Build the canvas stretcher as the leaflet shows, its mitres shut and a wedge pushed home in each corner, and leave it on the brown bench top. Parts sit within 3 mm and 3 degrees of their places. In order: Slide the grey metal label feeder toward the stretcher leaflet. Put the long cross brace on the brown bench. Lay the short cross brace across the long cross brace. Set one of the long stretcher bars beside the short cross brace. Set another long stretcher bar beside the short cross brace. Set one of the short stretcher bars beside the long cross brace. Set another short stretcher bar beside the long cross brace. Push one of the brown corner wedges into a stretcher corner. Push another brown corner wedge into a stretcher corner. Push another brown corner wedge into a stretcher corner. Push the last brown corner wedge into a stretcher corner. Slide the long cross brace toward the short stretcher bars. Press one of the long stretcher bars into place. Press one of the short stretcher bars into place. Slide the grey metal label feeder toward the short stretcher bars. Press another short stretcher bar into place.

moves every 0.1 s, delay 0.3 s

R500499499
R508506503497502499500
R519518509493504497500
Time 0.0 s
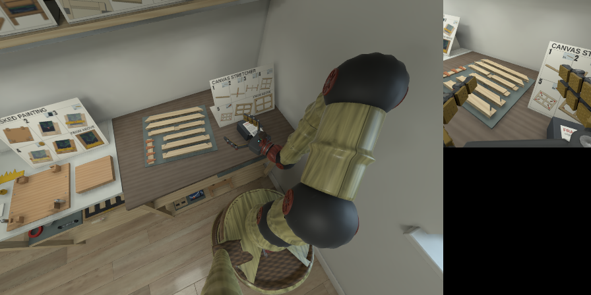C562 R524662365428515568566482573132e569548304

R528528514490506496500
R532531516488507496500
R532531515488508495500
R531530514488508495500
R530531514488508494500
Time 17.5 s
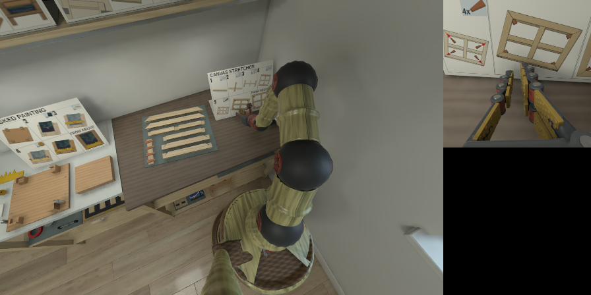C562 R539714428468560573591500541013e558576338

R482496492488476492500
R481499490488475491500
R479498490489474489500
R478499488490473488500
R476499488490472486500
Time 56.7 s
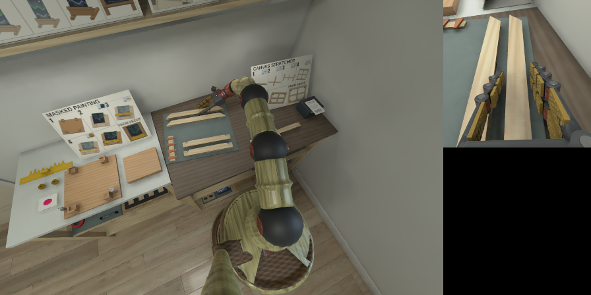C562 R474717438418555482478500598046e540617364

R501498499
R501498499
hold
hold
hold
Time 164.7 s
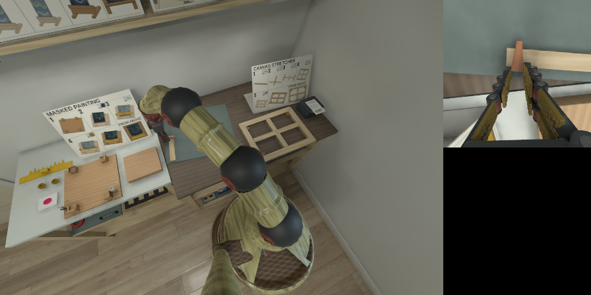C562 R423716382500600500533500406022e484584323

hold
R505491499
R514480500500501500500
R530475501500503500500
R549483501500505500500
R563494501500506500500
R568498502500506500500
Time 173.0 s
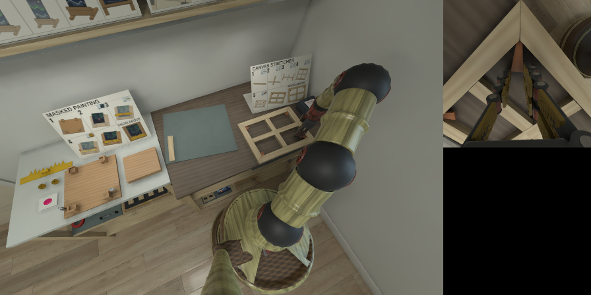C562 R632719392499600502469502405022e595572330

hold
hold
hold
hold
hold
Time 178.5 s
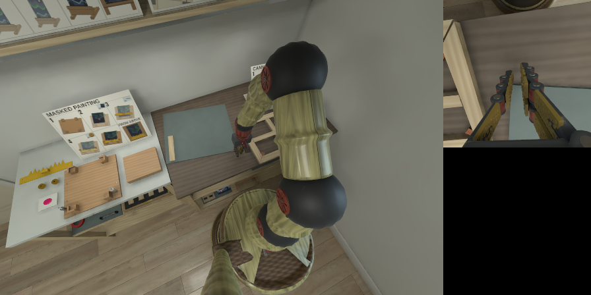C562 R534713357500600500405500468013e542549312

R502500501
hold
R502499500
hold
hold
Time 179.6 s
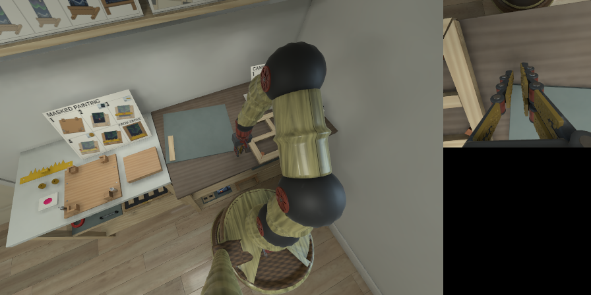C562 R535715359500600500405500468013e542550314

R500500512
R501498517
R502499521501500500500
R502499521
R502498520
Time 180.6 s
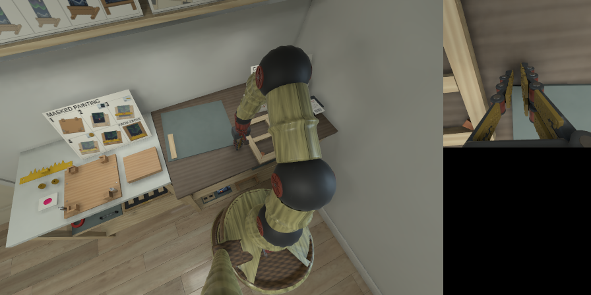C562 R535720373500600499405500468013e542558324

R502499520
R502498520
R502498519
R502498512
R501498507
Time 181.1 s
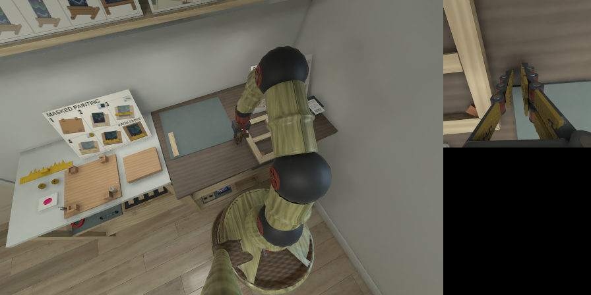C562 R536720383500600499405500468013e543561328

hold
hold
hold
R502498495
R503494492
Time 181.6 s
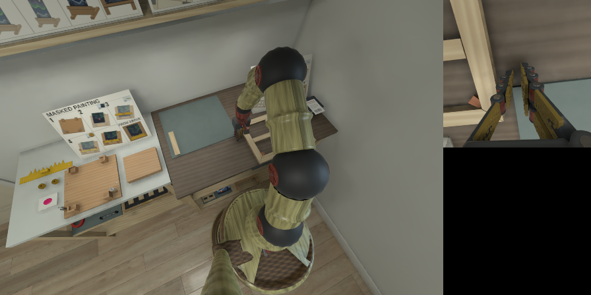C562 R536720387500600500405500468013e543562330

R503480491
R504466495500497500500
R516464501500486500500
R530474503500473500527
R544487506500461501500
R552494507499453501500
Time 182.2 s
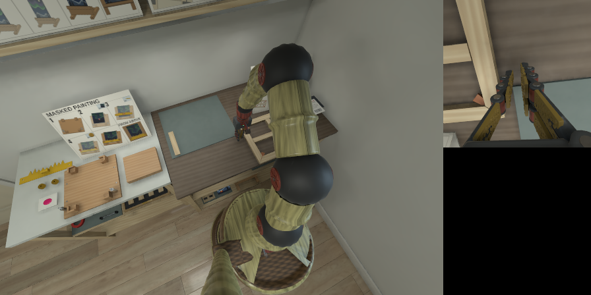C562 R537713385500600500406500467013e544557325

R556497508500450500500
R555496508500449500500
R554496506500449500500
R554497506501449500500
R553499506501450500500
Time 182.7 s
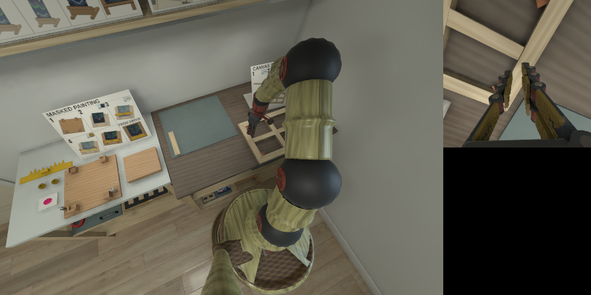C562 R558706388499600500446500416020e555554323

R547504505501454499500
R531514504501470499500
R513524501
R502519500500498499500
R499508499
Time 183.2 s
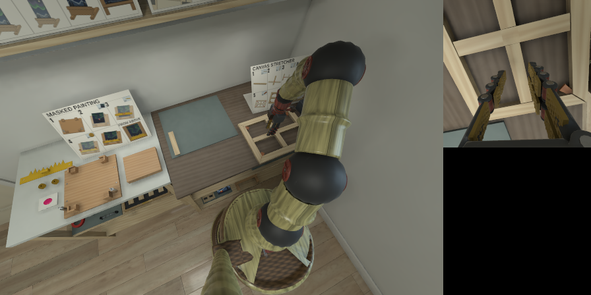C562 R584706392499600500528500404040e568557326

hold
hold
hold
hold
R499498499
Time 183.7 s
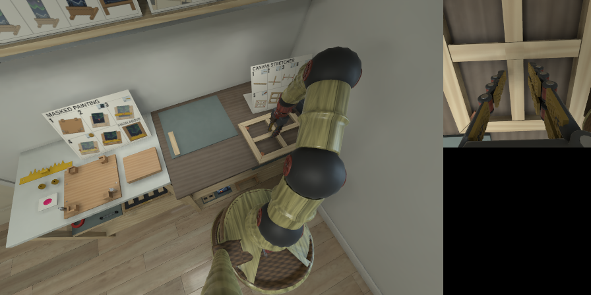C562 R588713392500600500539500408040e571562329

R498498498
hold
R498498498
hold
hold
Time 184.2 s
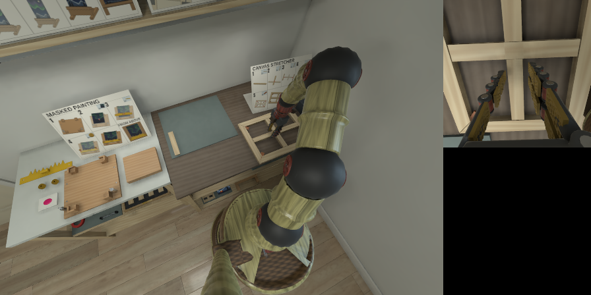C562 R588713392500600500539500408040e571561329

hold
R499500500
R498503502501500500500
R498506502
R499508500
R499509499
R499509499
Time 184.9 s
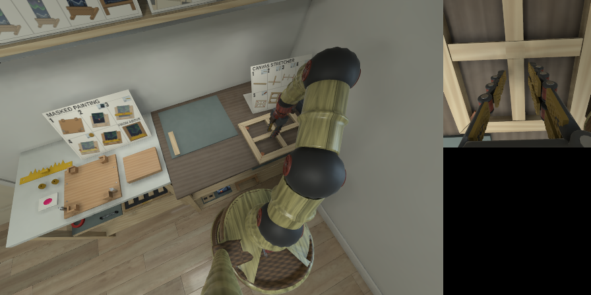C562 R587714393500600501539501408040e571562330

R499507499
R500504499
hold
hold
R499498499501500500478
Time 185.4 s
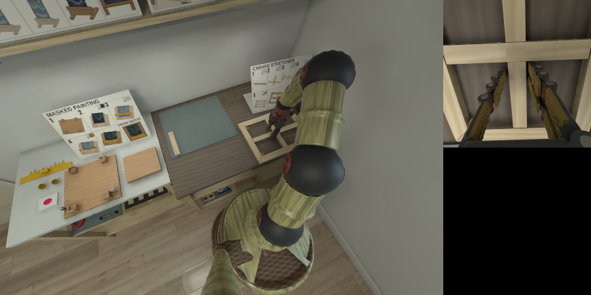C562 R587719393500600501539501408040e571565332

hold
hold
hold
hold
hold
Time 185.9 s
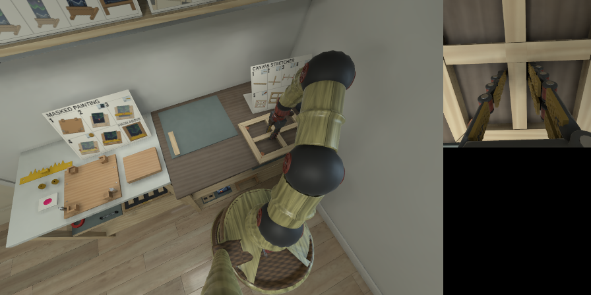C562 R587720393500600501539501408040e571565332

hold
hold
hold
hold
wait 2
R499497499
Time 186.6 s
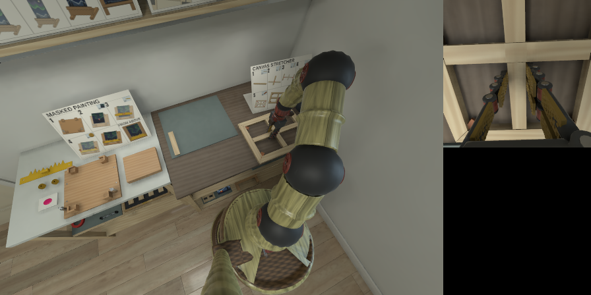C562 R587720393500600501539501408030e571565332

R499496499
R499494499
R500492499
R500489499
R500489499500500499500
R499491499
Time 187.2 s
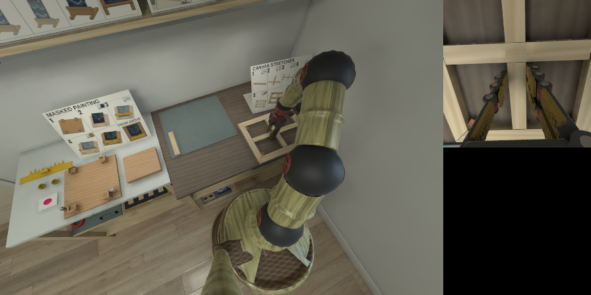C562 R587719393499600501539501408029e571565332

R499493499
hold
hold
hold
R501497497502499497500
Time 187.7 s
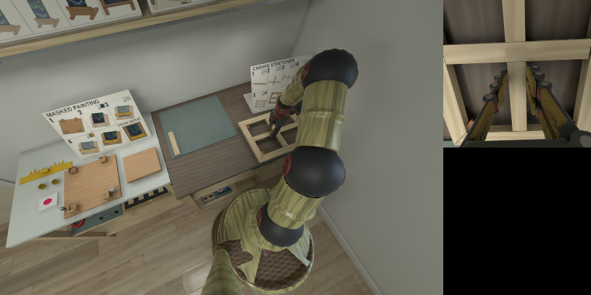C562 R587717393499600501539501408029e571563330

R502496494503498495500
R504496489502496495500
R505495486501493497500
R507496483500491499500
R507497483500491499500
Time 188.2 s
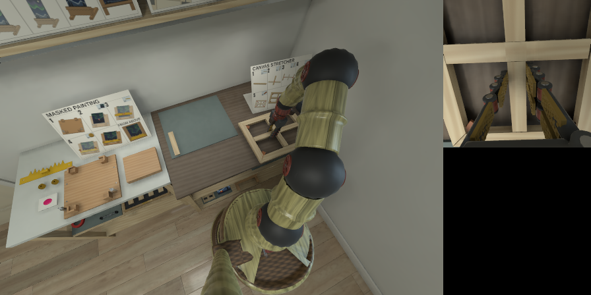C562 R587717392502600503540501408029e570562329

R506497483500492499500
R502497484500492499500
R496496484500494500500
R490496485500496500500
R484497485500498500500
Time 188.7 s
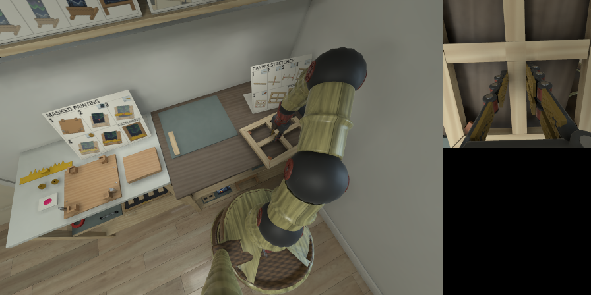C562 R591716385504600504553501415029e571560326

R480498486500498500500
R478498486500497500500
R478497487
R478497487500497501500
R479497487500497501500
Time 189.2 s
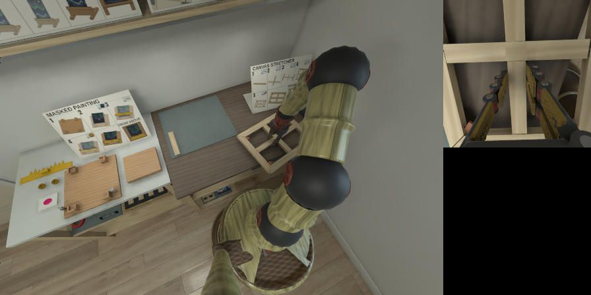C562 R587716379504600504558501419029e569557322

R479498486500497500500
R480498488500498500500
R485499491
R492499495500499501500
hold
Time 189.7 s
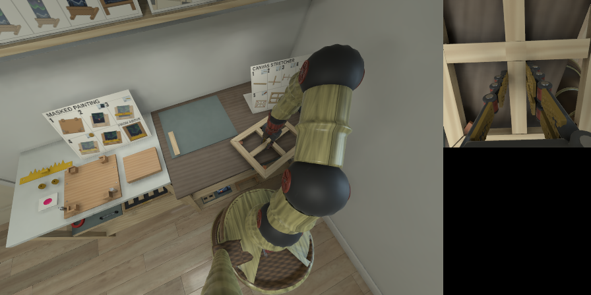C562 R575716372504600504563501422029e563555320

hold
R500498499
hold
hold
hold
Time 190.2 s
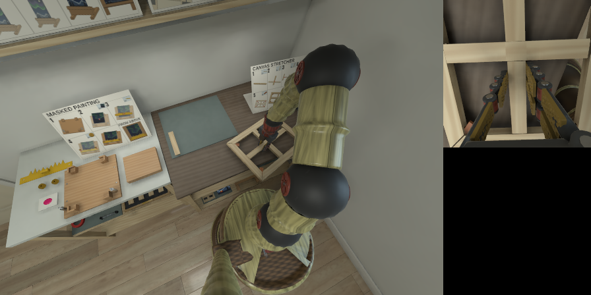C562 R571717370504600505564501423029e561554319

R499498499
R500500499499500501500
R500502499
R500503499499499502500
R500502499
R500500499
R499499499499500501500
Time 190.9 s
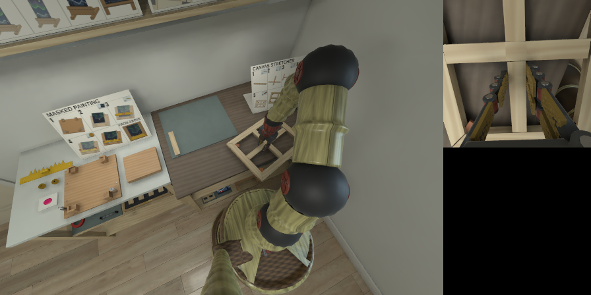C562 R571718370503600504564501423029e562555320

R499499499
hold
R500499499
R500500499
R500497499
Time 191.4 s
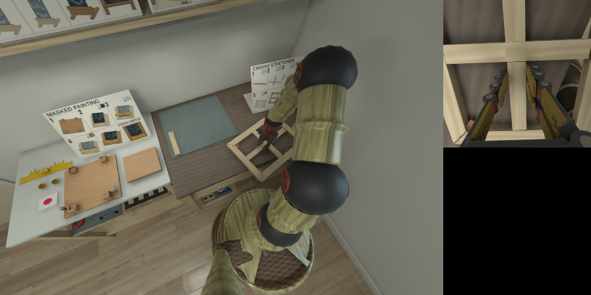C562 R571719370502600503564501423029e562556322

hold
hold
hold
hold
hold
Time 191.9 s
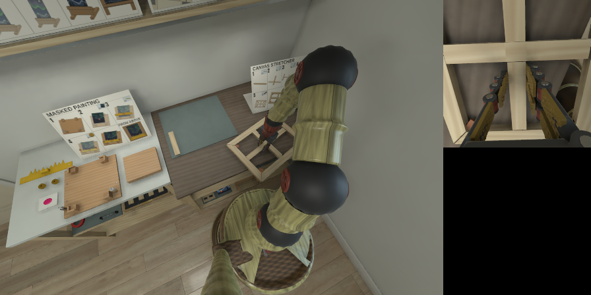C562 R571719370502600503564501423029e562556321

R499497499500500500511
R499499499
hold
hold
hold
hold
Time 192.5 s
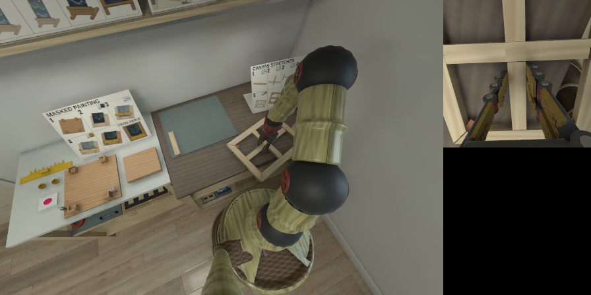C562 R571719370502600502564501423029e562556322

hold
R500498499
hold
hold
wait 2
R499480499
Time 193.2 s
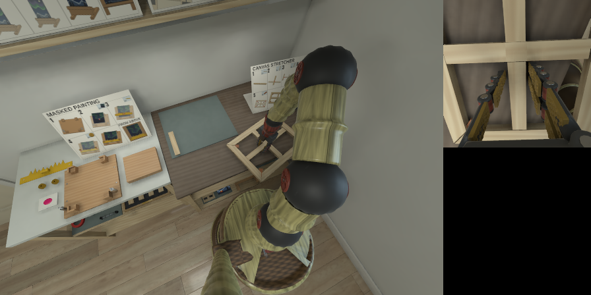C562 R571719370502600502564501423040e562556322

R495463499
R479461500501501500500
R461476498500502500472
R445490500499502500500
R438496501499502500500
R435498501499502501500
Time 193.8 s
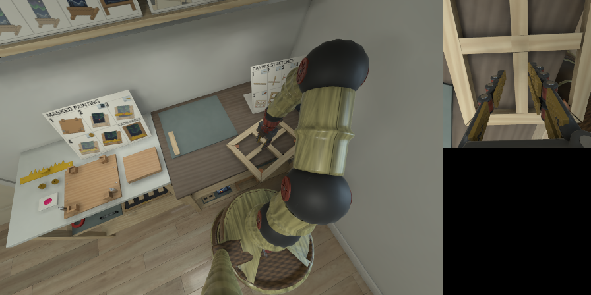C562 R566708370502600503563502422040e559550315

R434498500500502501500
R435498499500503501500
R435498499
R435498500500502502500
R435499500500502502500
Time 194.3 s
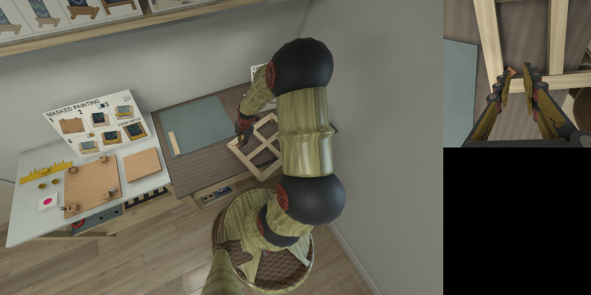C562 R535707371503600502560500420018e544549313

R435499501500503502500
R435498501499503502500
R435498501499503501500
R435498501500502501500
R435499500500502501500
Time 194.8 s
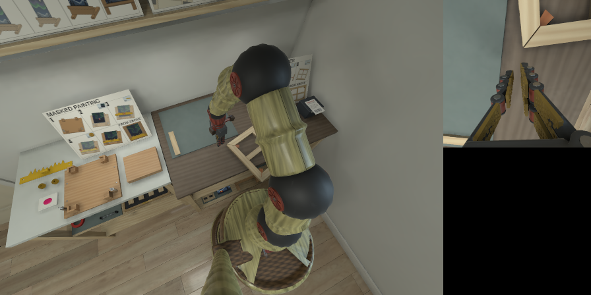C562 R503706371502600502557500418012e528551314

R436498500500502502500
R436498500500503502500
R435498501500503502500
R435498501
R435498501500502501500
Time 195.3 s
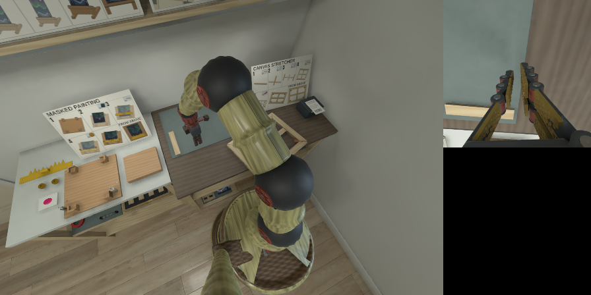C562 R470706371502600501553500415012e512557314

R435498501500503501500
R436498501500503501500
R440501500500502502500
R447505501500502502500
R466516500
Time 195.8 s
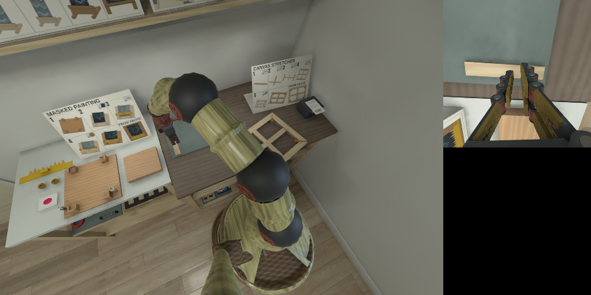C562 R438706372502600501549500413012e495567314

R484524500
R498520499
hold
hold
hold
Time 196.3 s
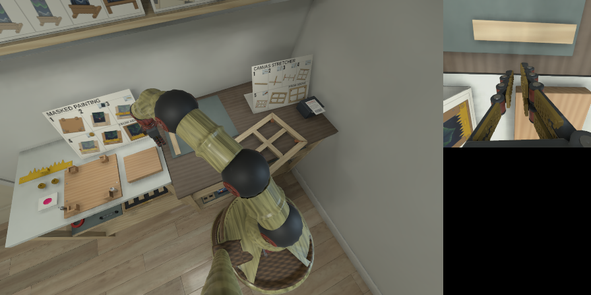C562 R419713372501600500547499412012e483580316

hold
hold
hold
R502498500
hold
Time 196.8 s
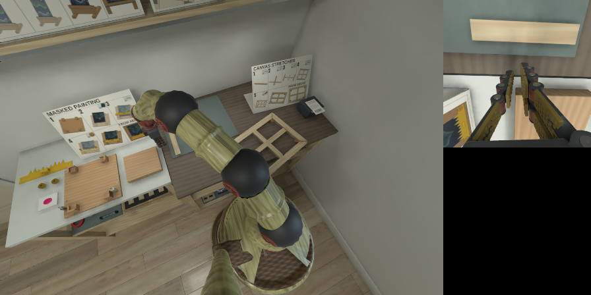C562 R419714372501600500547500412012e483581316

hold
hold
R501505504500503500500
R501512508500506500500
R502514508
R503509504
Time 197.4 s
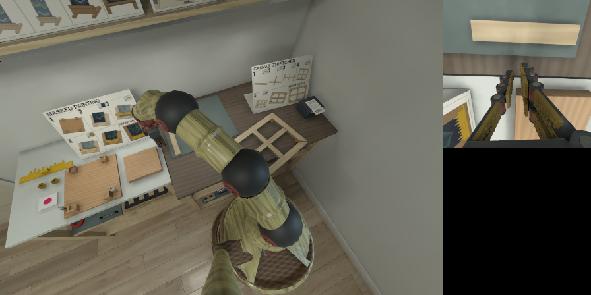C562 R419714372500600500547500412012e483581316

R505503501
R507500499
R511498499500499500500
R517498497500498500500
R521498497500497500500
